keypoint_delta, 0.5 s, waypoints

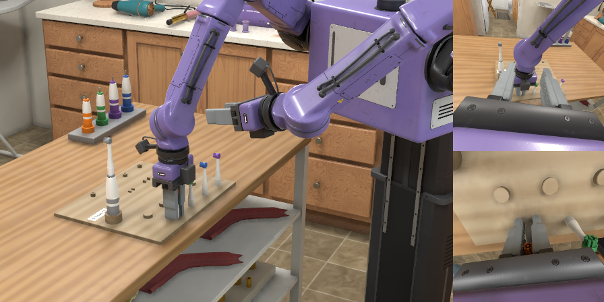R -111 720 1435, 0 100 0, 45 0 89, 16. L -8 460 1337, -71 25 66, 69 1 73, 42. Base. Camera 742, 0 37 93, 100 0 0

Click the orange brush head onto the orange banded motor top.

R499477501505500509496500492 L500500500 B500500500
